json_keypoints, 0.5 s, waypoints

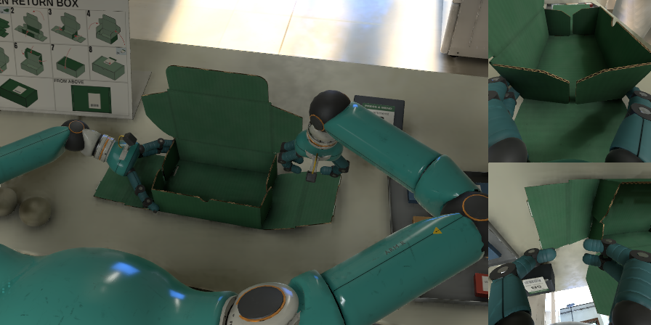R 543 -209 135, 24 17 -96, -6 99 16, 36, tips 0 -27 129, 12 26 130, -12 26 130. L 549 115 26, 2 -91 -42, -100 1 -6, 126, tips 0 90 135, 12 -85 138, -12 -82 141. Base. Camera -245 -333 1061, 63 21 -75, 25 -97 -6
{"right": {"points": [513.8, -229.4, 250.1, 544.1, -236.8, 130.9, 541.0, -181.7, 139.8], "thumb": [0.0, -27.2, 129.1], "index": [11.5, 26.0, 130.3], "middle": [-11.5, 25.7, 130.4]}, "left": {"points": [547.0, 223.6, 75.9, 476.0, 115.2, 21.5, 621.8, 113.8, 30.1], "thumb": [0.0, 90.4, 135.0], "index": [11.5, -84.6, 138.3], "middle": [-11.5, -81.7, 140.7]}, "base": [0.0, 0.0, 0.000]}

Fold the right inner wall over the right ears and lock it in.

{"right": {"points": [512.9, -283.2, 262.8, 537.5, -281.1, 142.1, 535.0, -226.7, 155.5], "thumb": [0.0, -27.3, 129.0], "index": [11.5, 26.1, 130.2], "middle": [-11.5, 25.8, 130.3]}, "left": {"points": [546.9, 224.2, 74.4, 475.5, 115.8, 20.6, 621.4, 114.7, 27.7], "thumb": [0.0, 70.9, 144.0], "index": [11.5, -76.1, 142.3], "middle": [-11.5, -54.6, 149.7]}}
